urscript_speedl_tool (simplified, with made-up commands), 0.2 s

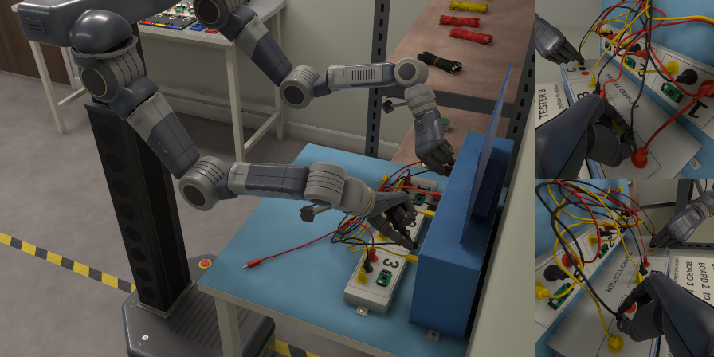R 239 759 801, 59 71 -39, 48 8 87, 0, tips 8 35 124, 17 55 125, 6 45 62, -10 43 56, -22 42 51. L 387 758 1050, 68 71 -17, 47 -25 84, 8, tips 16 -31 124, 15 -64 126, 7 -43 73, -10 -39 62, -22 -39 58. Base. Camera 896, -3 59 81, 100 5 0

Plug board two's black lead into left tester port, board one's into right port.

right: speedl(in_tool([0.001, 0.001, 0.010, 0.35, -0.05, 0.36]), a=5)
right: rq_move(255)
right: set_thumb([0.000, 0.000, 0.000])
right: set_index([0.000, 0.000, 0.000])
right: set_middle([0.000, 0.000, 0.000])
right: set_ring([0.000, 0.000, 0.000])
right: set_little([0.000, 0.000, 0.000])
left: speedl(in_tool([0.000, 0.000, 0.000, 0.00, 0.00, 0.00]), a=5)
left: rq_move(234)
left: set_thumb([0.000, 0.000, 0.000])
left: set_index([0.000, 0.000, 0.000])
left: set_middle([-0.005, 0.001, 0.008])
left: set_ring([0.000, 0.000, 0.007])
left: set_little([0.004, 0.001, 0.006])
set_base([0.000, 0.000, 0.00])
